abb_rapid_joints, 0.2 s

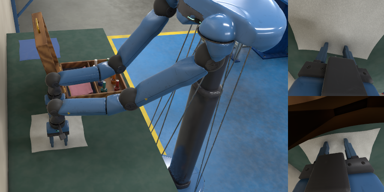R joints -5 32 59 0 -91 100, 619 -164 13, 0 0 -100, -100 8 0, 50. L joints -19 43 39 0 -82 -76, 634 26 14, 0 0 -100, -100 8 -1, 50. Torso joints 740. Base. Camera 713 1041 1162, -33 -70 -64, -93 34 11
T_ROB_R: MoveAbsJ [-5.4,32.1,59.2,0.1,-91.3,100.3], vmax, fine, tool0;
T_ROB_R: g_MoveTo 50.4;
T_ROB_L: MoveAbsJ [-18.9,43.3,39.0,0.0,-82.1,-75.8], vmax, fine, tool0;
T_ROB_L: g_MoveTo 50.0;
Set_torso [739.8];
Set_base [0.0,0.0,0.0];

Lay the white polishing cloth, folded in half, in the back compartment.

T_ROB_R: MoveAbsJ [-5.4,32.2,58.7,0.1,-90.9,100.3], vmax, fine, tool0;
T_ROB_R: g_MoveTo 41.4;
T_ROB_L: MoveAbsJ [-18.9,43.6,38.1,0.0,-81.5,-75.9], vmax, fine, tool0;
T_ROB_L: g_MoveTo 42.0;
Set_base [0.1,0.1,0.0];
